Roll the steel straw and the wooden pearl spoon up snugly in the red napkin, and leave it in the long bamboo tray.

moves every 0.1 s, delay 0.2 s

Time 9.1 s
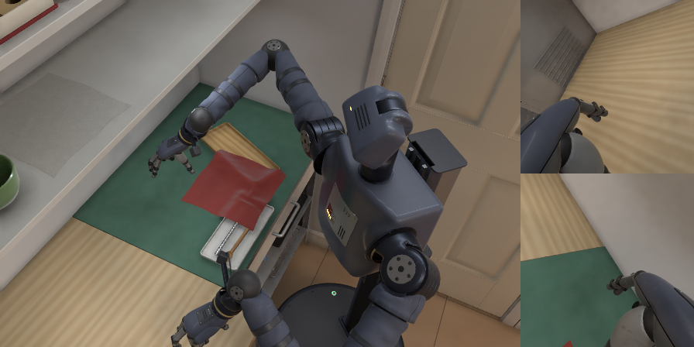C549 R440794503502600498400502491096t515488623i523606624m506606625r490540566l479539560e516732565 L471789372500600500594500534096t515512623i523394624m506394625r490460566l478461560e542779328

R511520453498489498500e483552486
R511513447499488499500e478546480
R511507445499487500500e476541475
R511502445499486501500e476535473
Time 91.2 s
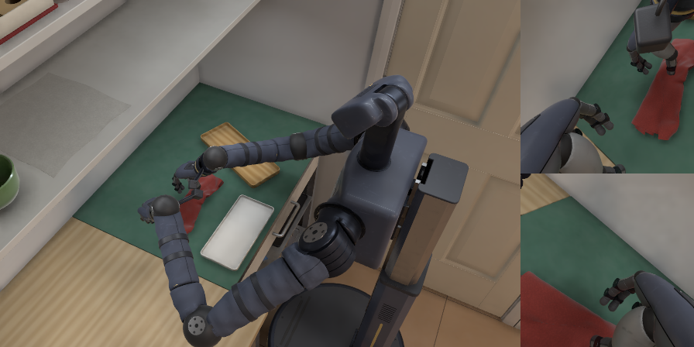C549 R448817506500600500410500544046t515516625i524577625m506577625r490540566l479539560e539789532 L434800461500600500555500417048t515485625i523422626m506422625r490460566l478461560e474770368

hold
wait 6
R500503500
R500506500
R500508500
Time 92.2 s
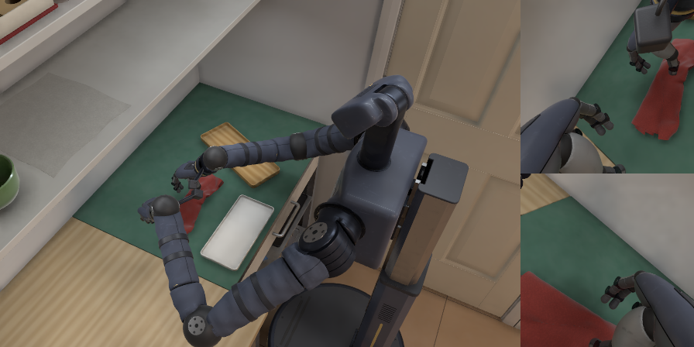C549 R448817506500600500410500544048t515515624i524579625m506578625r490540566l479539560e539789532 L434800461500600500555500417048t515485625i523422626m506422625r490460566l478461560e474770368

R499508501500500501500
R499508501
R500508501
R501508500
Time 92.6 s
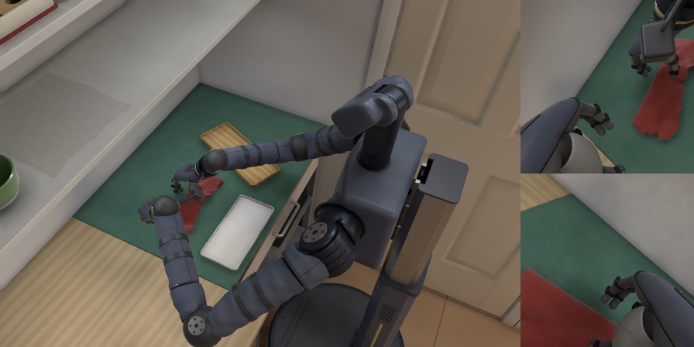C549 R447821506499600500410499544048t515515624i524579625m506578625r490540566l479539560e540790532 L434800461500600500555500417048t515485625i523422626m506422625r490460566l478461560e474770368

R500508500
R500508500
R500508500
R500508500
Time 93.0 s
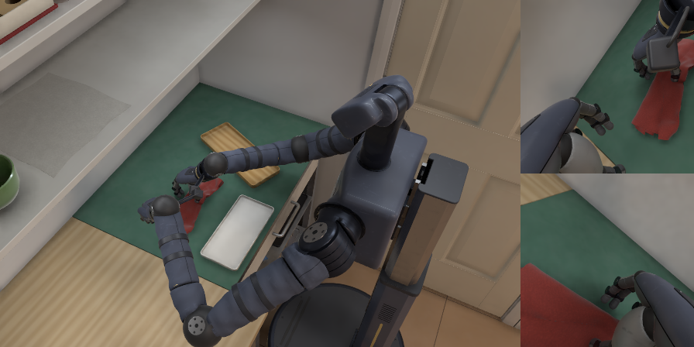C549 R447824507499600500410499544048t515515624i524579625m506578625r490540566l479539560e541791531 L434800461500600500555500417048t515485625i523422626m506422625r490460566l478461560e474770368

R500507500
R500504500
hold
hold
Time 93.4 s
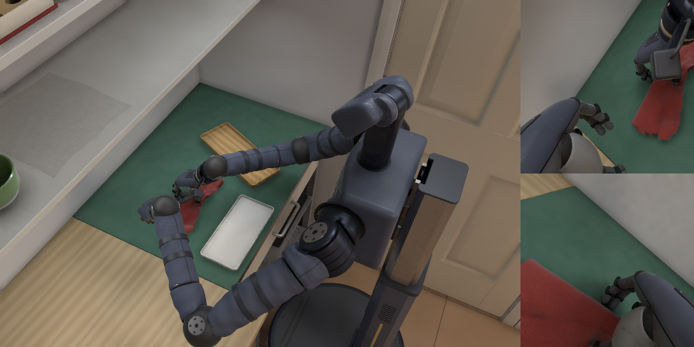C549 R447827506499600500410499544049t515515624i524579625m506578625r490540566l479539560e541792531 L434800461500600500555500417048t515485625i523422626m506422625r490460566l478461560e474770368

Rt500505500i500496500m500496500
Ri500495500m500495500
Ri500495500m500495500
Rt500505500i500495500m500495500
Ri500495500m500495500
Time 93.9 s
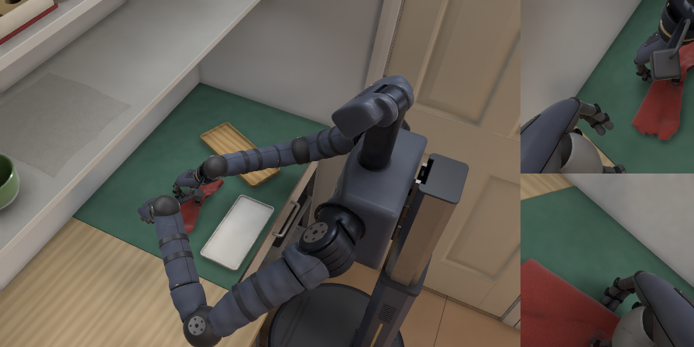C549 R447827506499600500410499544042t515517625i524574625m506574625r490540566l479539560e541792531 L434800461500600500555500417048t515485625i523422626m506422625r490460566l478461560e474770368

Rt501505500i500495500m500495500
Rt501506500i500495500m500495500
Ri500495500m500495500
R500502501t500507500i500495500m500495500
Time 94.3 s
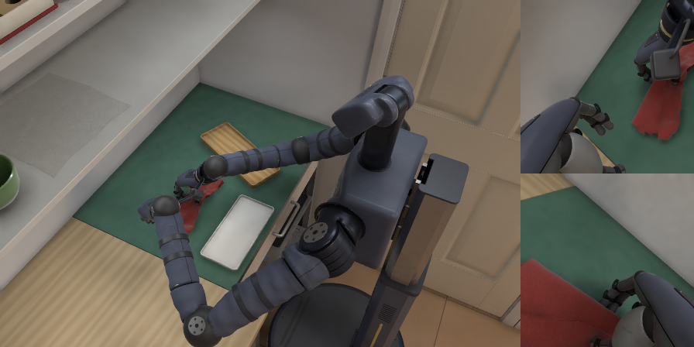C549 R447827506499600500410499544035t515517625i524568625m506567625r490540566l479539560e541792531 L435800461500600500555500417048t515485625i523422626m506422625r490460566l478461560e474770368

Rt500502499i500495500m500495500
Ri500495500m500495500
Ri500495500m500495500
Ri500495500m500494500
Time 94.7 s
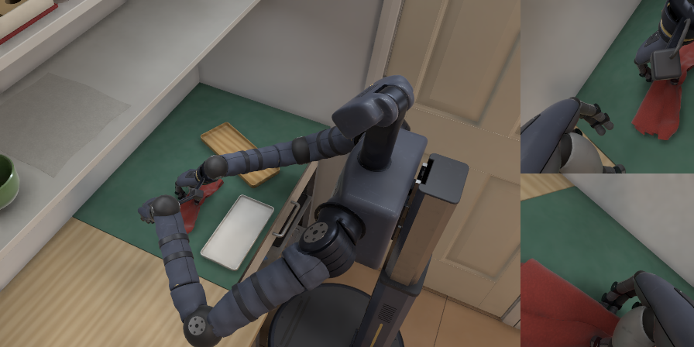C549 R447827506499600500410499544029t514518624i524562625m506562626r490540566l479539560e541792531 L434800461500600500555500417048t515485625i523422626m506422625r490460566l478461560e474770368

Ri500495500m500494500
Ri500494500m500493499
Ri499493500m500492499
Ri499492499m500492498
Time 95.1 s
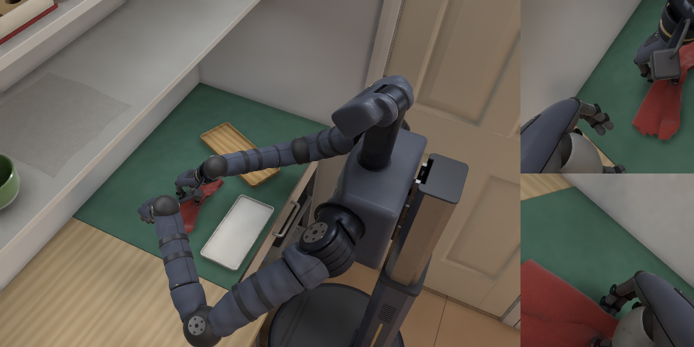C549 R447827507499600500410499544027t514516624i525558626m507558627r490540566l479539560e541792531 L434800461500600500555500417048t515485625i523422626m506422625r490460566l478461560e474770368

Rt501509499i499494498m499495497
Rt502522497i497490496m499490495r500501498l500500498
Rt503533493i496486494m498486492r500500497
Rt504536491i496484493m499484492l501500497
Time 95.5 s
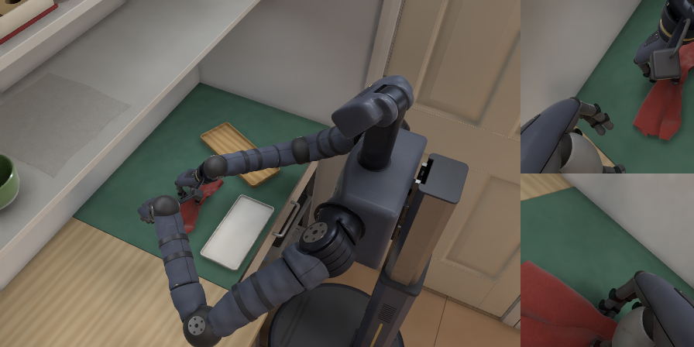C549 R447827507499600500410499544025t514515624i524555626m506556626r490540565l479539559e541792531 L434800461500600500555500417048t515485625i523422626m506422625r490460566l478461560e474770368

Rt503528491i497487494m499487493r500500497
Rt502521493i497487495m499490496r500500497l501501498
Rl500500498
Rt502523492i495486494m497488495r500500497l500500498
